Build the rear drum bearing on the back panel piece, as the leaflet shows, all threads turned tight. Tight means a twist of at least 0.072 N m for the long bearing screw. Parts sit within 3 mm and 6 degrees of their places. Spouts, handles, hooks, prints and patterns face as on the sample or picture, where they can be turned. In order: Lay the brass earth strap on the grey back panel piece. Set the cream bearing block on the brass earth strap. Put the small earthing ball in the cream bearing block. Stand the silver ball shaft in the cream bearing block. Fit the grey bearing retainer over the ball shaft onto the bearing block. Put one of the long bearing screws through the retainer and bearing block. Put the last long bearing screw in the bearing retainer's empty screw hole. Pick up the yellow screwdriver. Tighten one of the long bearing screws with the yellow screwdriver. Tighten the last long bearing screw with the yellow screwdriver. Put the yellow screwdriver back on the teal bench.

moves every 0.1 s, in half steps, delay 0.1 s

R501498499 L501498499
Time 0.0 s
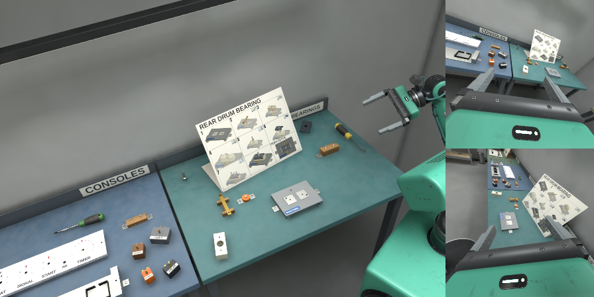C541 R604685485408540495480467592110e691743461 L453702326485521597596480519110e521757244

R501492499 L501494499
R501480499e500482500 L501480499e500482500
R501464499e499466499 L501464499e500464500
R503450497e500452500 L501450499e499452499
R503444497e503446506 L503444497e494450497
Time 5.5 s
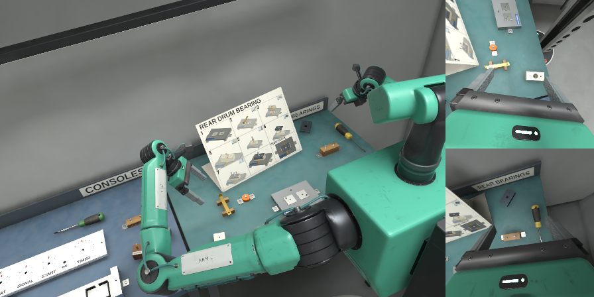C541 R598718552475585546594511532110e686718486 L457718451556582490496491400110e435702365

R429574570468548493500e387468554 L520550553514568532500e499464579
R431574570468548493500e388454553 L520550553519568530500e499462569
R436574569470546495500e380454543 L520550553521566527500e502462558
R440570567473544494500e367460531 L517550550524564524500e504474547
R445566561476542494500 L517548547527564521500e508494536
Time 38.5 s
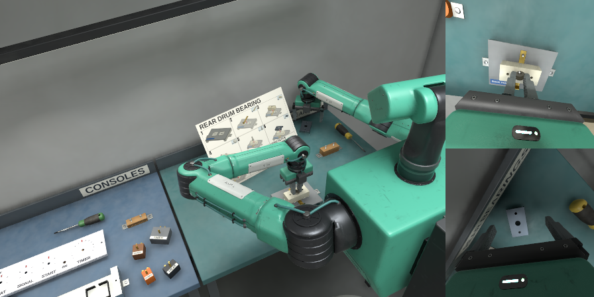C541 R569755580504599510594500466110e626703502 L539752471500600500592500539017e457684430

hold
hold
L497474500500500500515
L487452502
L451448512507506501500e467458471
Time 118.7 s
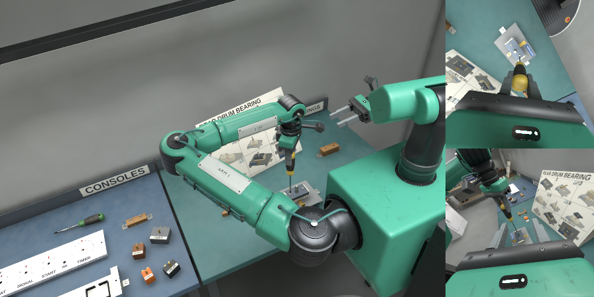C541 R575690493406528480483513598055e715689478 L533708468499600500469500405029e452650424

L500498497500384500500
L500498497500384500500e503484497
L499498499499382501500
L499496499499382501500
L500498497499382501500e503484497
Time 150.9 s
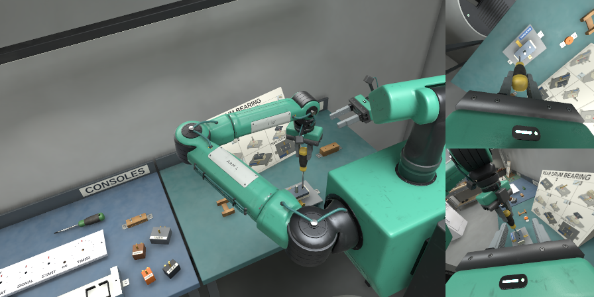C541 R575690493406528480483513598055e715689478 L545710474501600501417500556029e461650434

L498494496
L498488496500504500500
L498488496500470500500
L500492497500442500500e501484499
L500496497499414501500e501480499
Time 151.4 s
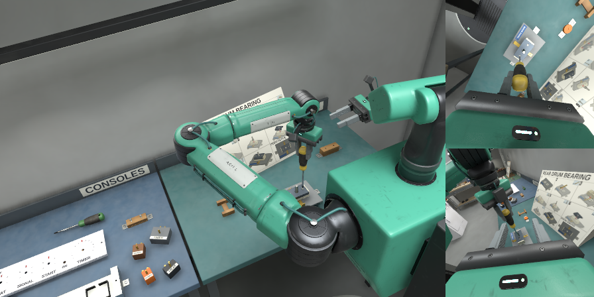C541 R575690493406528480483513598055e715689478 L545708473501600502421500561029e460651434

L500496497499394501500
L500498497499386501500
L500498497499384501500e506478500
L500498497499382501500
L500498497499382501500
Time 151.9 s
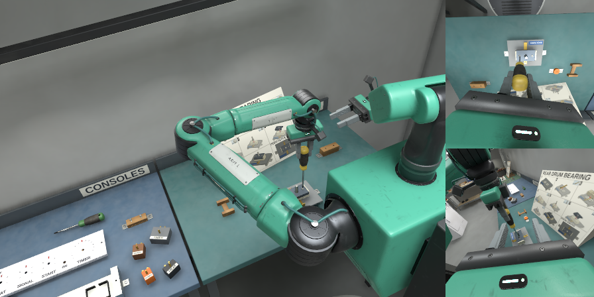C541 R575690493406528480483513598055e715689478 L545708474499600501404500470029e462646434

L500498497499384501500e508478500
L500498497500384500500
L499496499501382501500
L499498499500382503500
L499498499499382501500e510476498
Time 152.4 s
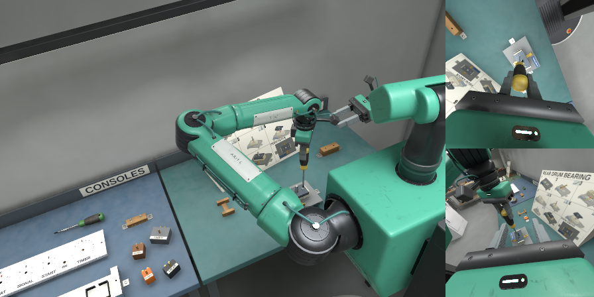C541 R575690493406528480483513598055e715689478 L545708474499600500478500402029e463640433

L500498497499384501500
L499498499499384501500
L498498496499382501500e507474495
L497498497499382501500
L498498496500384503500
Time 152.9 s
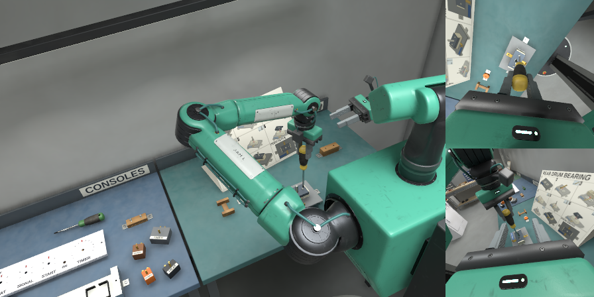C541 R575690493406528480483513598055e715689478 L545708474500600498574499433029e465634432

L500498497500384503500e511470494
L499498499499382501500
L497498497499382501500
L497498497499388501500e514466491
L498498496499408501500
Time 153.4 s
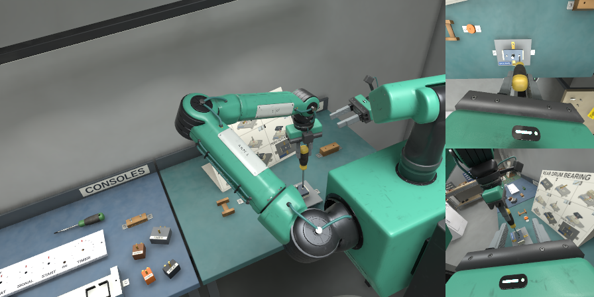C541 R575690493406528480483513598055e715689478 L545708474501600499595499531029e468626430

L500500497499434501500
L498508496500464500500
L497510497501486501500
L498508496
hold
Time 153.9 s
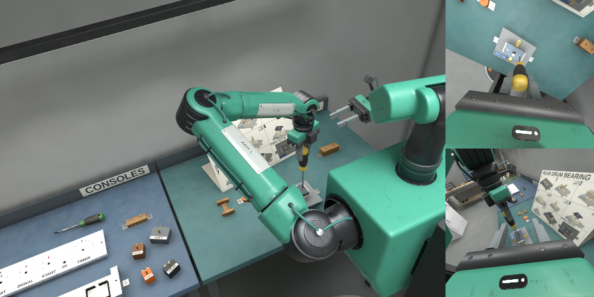C541 R575690493406528480483513598055e715689478 L545710474502600499575499566029e470621429

hold
hold
L499502499499524499500
L499502499500550497500
L500502497501582499500
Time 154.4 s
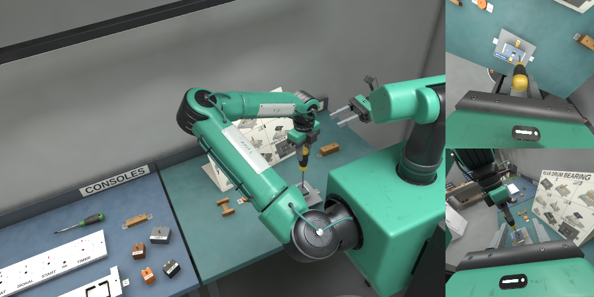C541 R575690493406528480483513598055e715689478 L545710474501600499581499558029e470622429

L500502497501606499500
L500502497501618499500e488536511
L500502497501620496500
L498502496501622496500
L498502496501622496500e488536508
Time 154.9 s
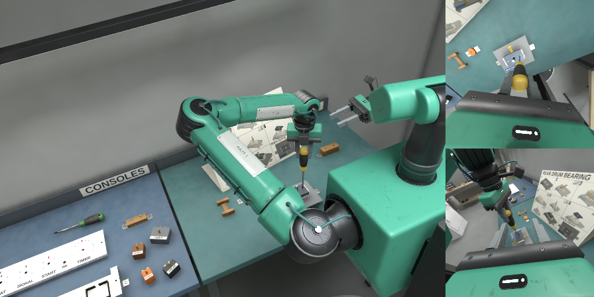C541 R575690493406528480483513598055e715689478 L545710474500600498595500468029e467630431

L498502496501622496500
L501502496500622497500
L501502496501622499500e493530507
L501502496500622497500
L498502496501622496500e490528502
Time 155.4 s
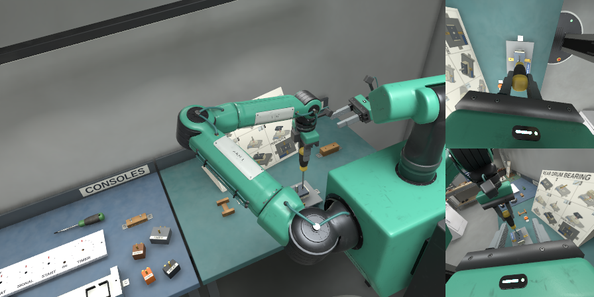C541 R575690493406528480483513598055e715689478 L545710474498600500517500401029e465637433

L498502496501622496500
L498502496500622497500
L498502496500622497500e494528503
L498502496500620497500
L498502496500622497500
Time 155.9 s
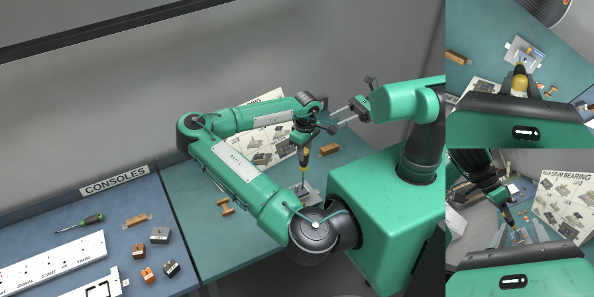C541 R575690493406528480483513598055e715689478 L545710474499600501422500438029e463643434

L498502496500622497500e492526500
L498502496500622497500
L498502496500622497500
L498502496500618497500e494522500
L498500496500596497500
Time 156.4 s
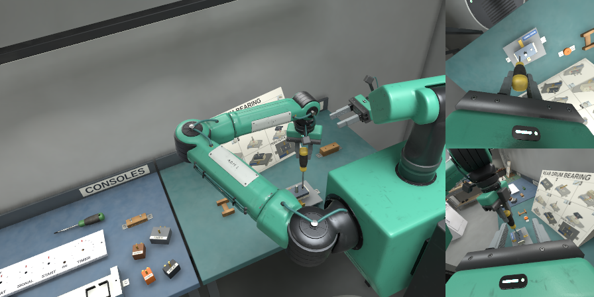C541 R575690493406528480483513598055e715689478 L545710474500600502408500539029e461649434

L498500496501568499500
L498494496500534500500
L498488496500502500500
L498486496499468501500
L500492497499442501500
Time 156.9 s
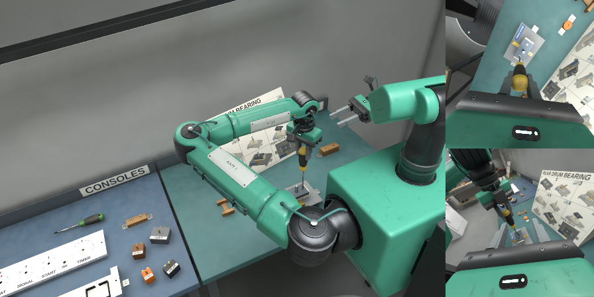C541 R575690493406528480483513598055e715689478 L545709473501600501427500568029e461650433

L500496497500412500500e501486499
L500498497500390500500
L500498497499380501500e506476500
L500498497499378501500
L500498497499378501500
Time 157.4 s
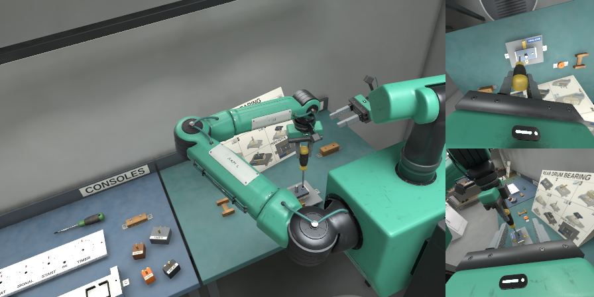C541 R575690493406528480483513598055e715689478 L545708473500600501401500487029e462646433

L500498497499378501500e508478500
L500498497499378501500
L500496497499378501500
L500498497499378501500e507478498
L499498499500378503500
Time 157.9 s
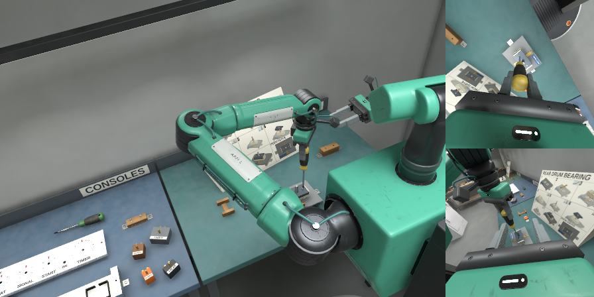C541 R575690493406528480483513598055e715689478 L545708474499600499466499406029e464640433

L499498499500378503500
L499498499499382501500e510474495
L499500499499404501500
L500502497501432501500
L498506496500464500500
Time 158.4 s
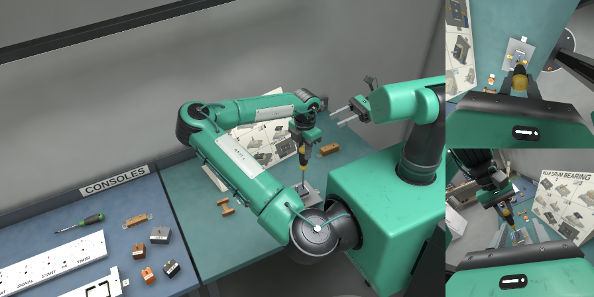C541 R575690493406528480483513598055e715689478 L545708474499600498559499419029e466633432

L498510496
L500508497500498500500
L501504496
hold
hold
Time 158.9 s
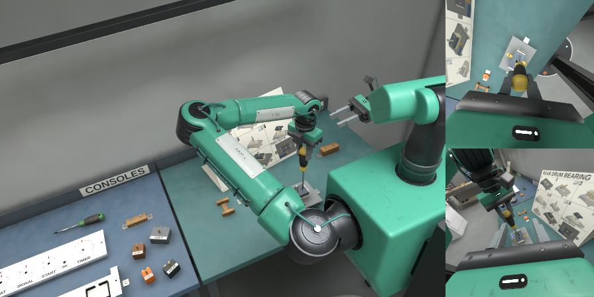C541 R575690493406528480483513598055e715689478 L545710474499600499567500426029e466633432

L498502496500522497500
L498502496500546497500
L500502497500568497500
L500502497500580497500e495520506
L500502497500586497500
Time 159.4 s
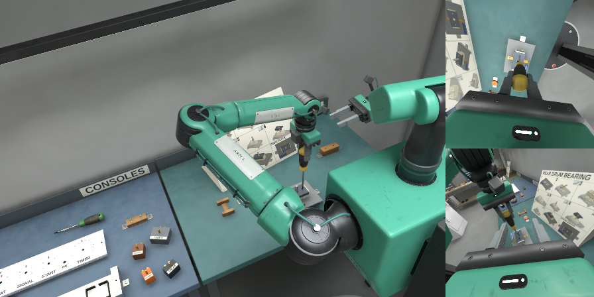C541 R575690493406528480483513598055e715689478 L545710474499600499537500407029e465635433

L498502496500588497500
L498502496500588497500
L498502496500588497500e493522502
L500502494500588497500
L500502494500588497500
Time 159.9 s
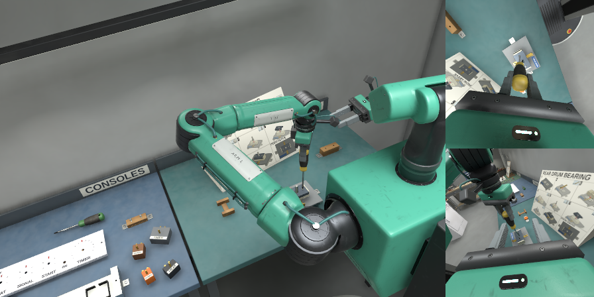C541 R575690493406528480483513598055e715689478 L545710474499600500462500407029e464640433

L498502496500588497500
L498500496500588497500e494518500
L498500496500588497500
L498500496500584497500
L500500497499554499500
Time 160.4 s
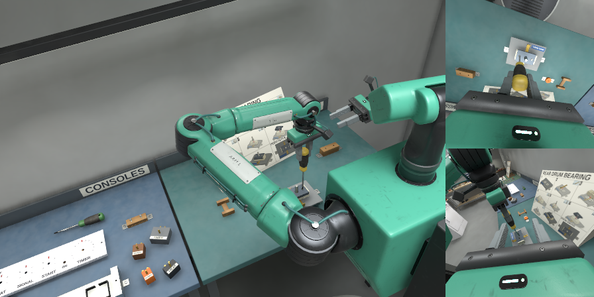C541 R575690493406528480483513598055e715689478 L545710474499600501409500459029e463644433

L501500496500524500500
hold
hold
R498498496500500500505 L498492496
L497480497498502496500
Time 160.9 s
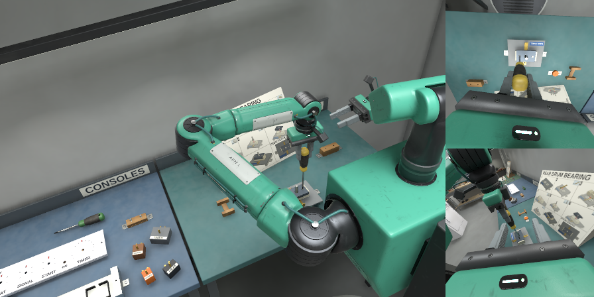C541 R575690493406528480483513598055e715689478 L545710474499600502403499475029e462645434

L499462499498502490500
L499440501500502482500
L498432509501502469500e463506464
L493438523502500459500e457520458
R497500500 L489448536502500453500
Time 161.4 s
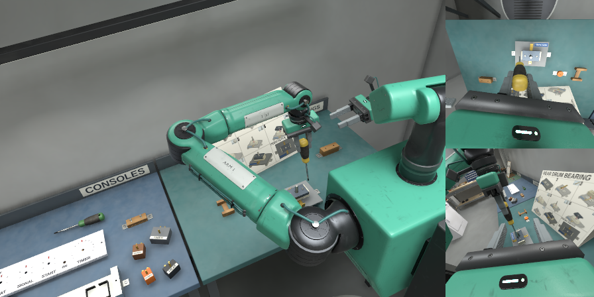C541 R575690492406528480483513598060e715689478 L545699475516599501404516477029e457645429

R494500500 L489462539503502452500
R480500493 L491478537503502452500
R461500481 L493488532503502455500
R436502472 L494496522502500462500
R418506469 L496498510503500470500
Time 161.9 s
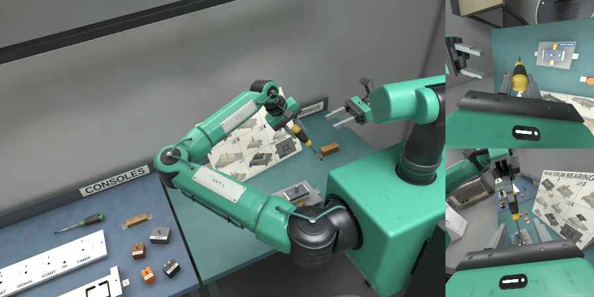C541 R569691491406528480483514598060e712690481 L543692485554584502418554479029e448659420

R411510468 L499498501502500480500
R415514472 L499498499501500490500
R434514478
R452512484
R468508490
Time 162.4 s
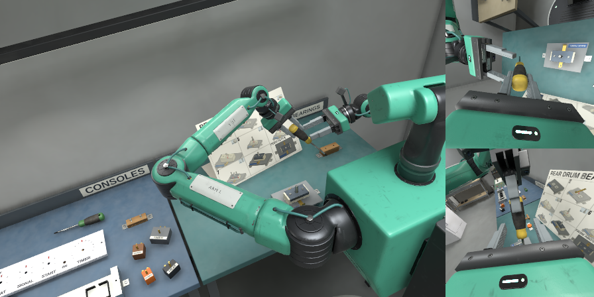C541 R549694485406528480483514598060e694694493 L542692486564577503425563479029e445666417

R475506491e474500514
R484504494
R491502495
R497500497
hold
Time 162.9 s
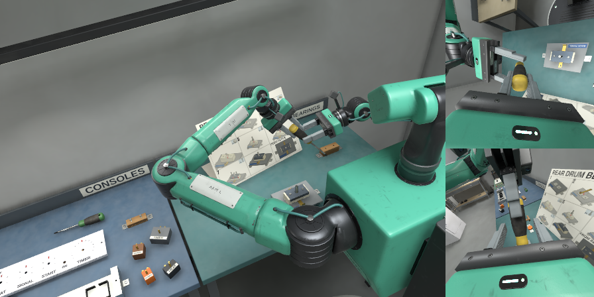C541 R544696483406528480483514598060e688694496 L542692486564577503425563479029e445666417

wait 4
L503498497
hold
hold
hold
R500498497500500500460
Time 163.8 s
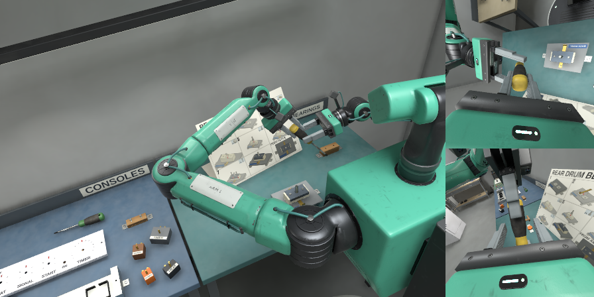C541 R544695484406528480483514598060e688694497 L543692486564577503425563479029e445666417

R500498497500500500460
R500498497500500500460
R500498500500500500467
hold
hold
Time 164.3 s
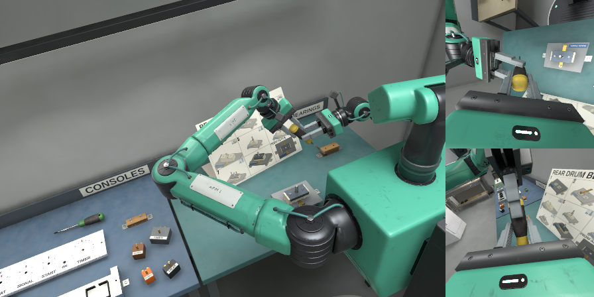C541 R544695483406528479483514597033e688694497 L543692486564577504425563479029e445666417

hold
L501498496
hold
hold
L501498496499502499526
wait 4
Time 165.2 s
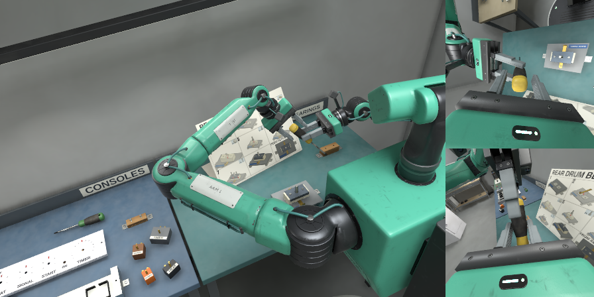C541 R544695484406527480483514598033e688694497 L543692486564576503426563479055e445666417

hold
L487484496499492499500
L473466497497484494500
R500498494 L456446495495478493500e478476461
L444440490492472490500
L438460474491468489500
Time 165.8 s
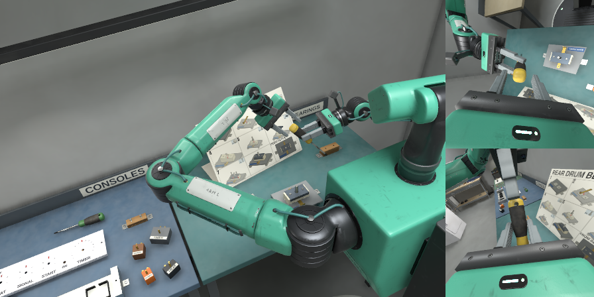C541 R544695483406527479483514598033e688694497 L536684486567574508431565469055e442664412

R503500500501502499500 L437496454491466489500
R514510515500508494500 L443530444490466491500
R529524531498516490500 L453550439490466491500
R547542553493524483500 L460560437491468489500
R562556572490532478500 L460560437491468489500
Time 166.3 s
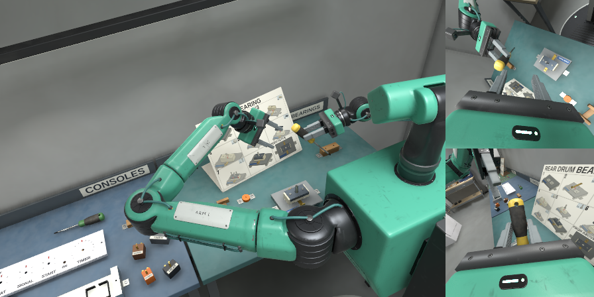C541 R548699488406532487491515598033e691693495 L521688474569569523451568445055e432666389

R571564583492538474500 L458560436490466491500
R577568588490542472500 L458560436490466491500
R577570591490542472500 L461558438491468489500
R577572591490542469500e525492485 L464556444491472489500
R577572591490542469500e517492491 L471544455493476493500
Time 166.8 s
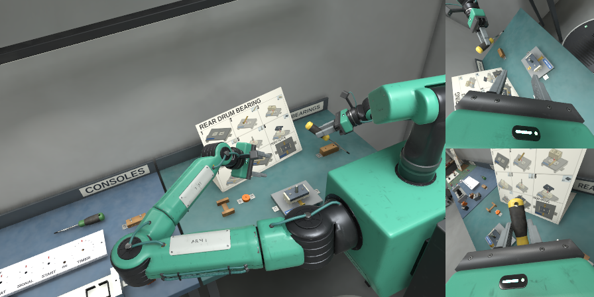C541 R566717511416553514529522593033e704690488 L511704458567564538477566429055e429671358

R579570592491544471500e508496494 L478530467494484495500
R579572592491544471500e501502499 L489514482497492497500
R579570592491542471500
R576570592489542471500 L501500499
R576570589489542471500
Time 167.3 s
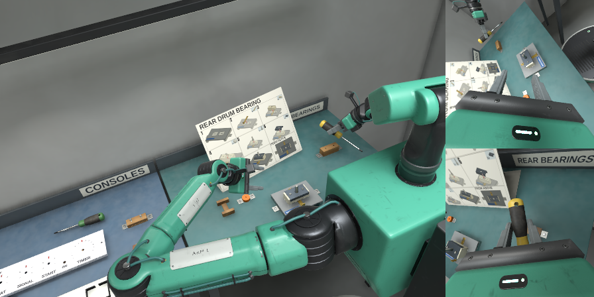C541 R586736535443574535567517572033e706689486 L507710452565563543487564425055e431672345

R574570588491542471500
R574570585491540471500e464512522
R563566573492536474500e460512523
R551560560495530479500e463514520
R533548538496520486500
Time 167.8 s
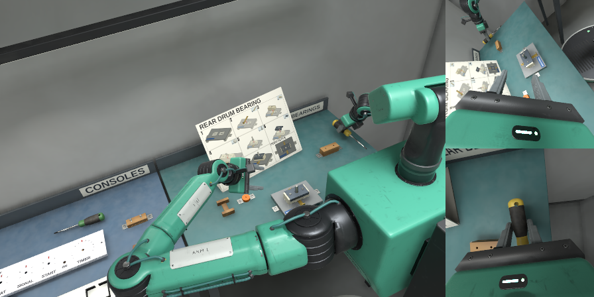C541 R603754557477588542590503543033e699692490 L507710452565563543487564425055e431671345

R520534523498510493500
R510522509
R506516503
R503510500
R500506500
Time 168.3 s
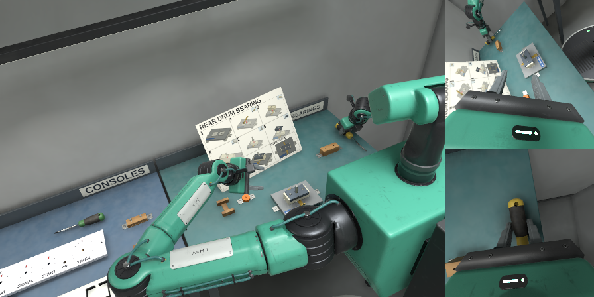C541 R607762562484589542593499537033e696695492 L507710452565563543487564425055e431671345

hold
hold
R500500497500500500519
hold
hold
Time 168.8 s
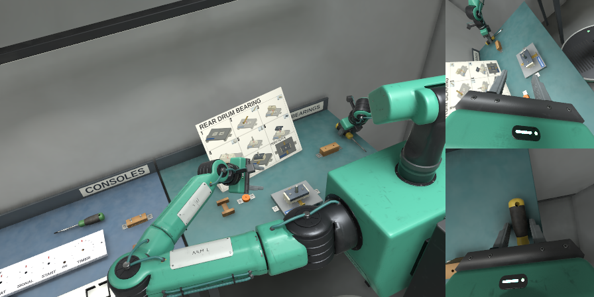C541 R607763562484589543593499537051e696696492 L507710452565563543487564425055e431671345

hold
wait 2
R501470496
R503440494
R502410491
R504400490
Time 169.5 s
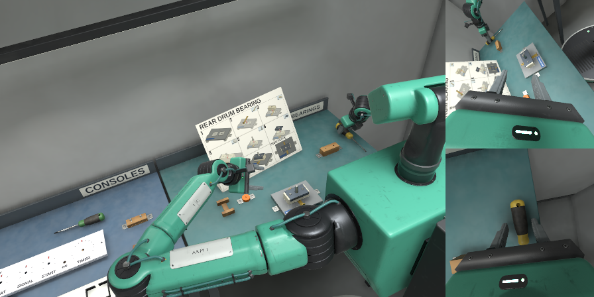C541 R607758562484589543593499537052e697694492 L507710452565563543487564425055e431671345

R504410490
R503434494e504472504
R501464496
hold
hold
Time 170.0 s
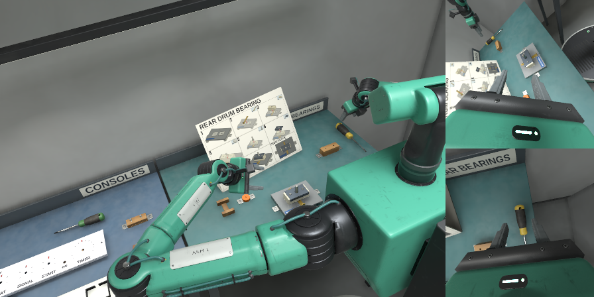C541 R608739560484589543593499537052e699686492 L507710452565563543487564425055e431671345

hold
R501498499
hold
R503498500
hold
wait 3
